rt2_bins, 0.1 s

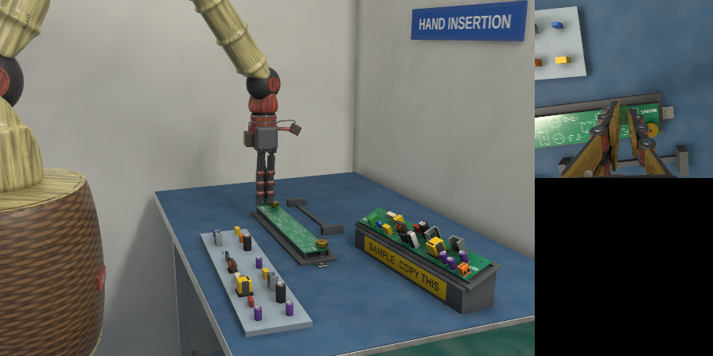R 534 347 70, -1 -1 -100, -15 99 -1, 11. Base. Camera 450 -993 466, 7 97 -25, 100 -7 -2

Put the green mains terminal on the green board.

0 130 131 124 128 128 129 242 128 128 128
